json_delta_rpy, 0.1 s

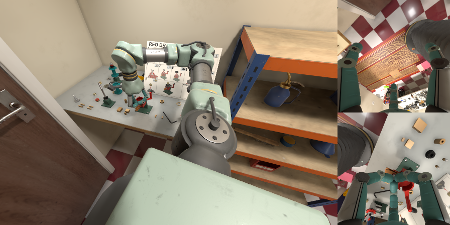R 366 -454 82, 0 0 -100, 10 -100 0, 4, tips 0 -10 132, 9 5 132, -9 5 132. L 326 356 243, 0 0 -100, 0 -100 0, 142, tips 0 82 147, 71 -41 147, -71 -41 147. Base. Head -68 46. Camera 52 -89 502, 26 -64 -72, -93 -37 0

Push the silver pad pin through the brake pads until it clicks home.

{"right": {"position": {"x": -0.8, "y": 0.4, "z": -2.3}, "grip": 0.00, "index": {"index_x": -1.0, "index_y": -0.5, "index_z": -1.1}, "middle": {"middle_x": 1.0, "middle_y": -0.5, "middle_z": -1.1}}, "left": {"position": {"x": -0.4, "y": 0.4, "z": 0.2}}}
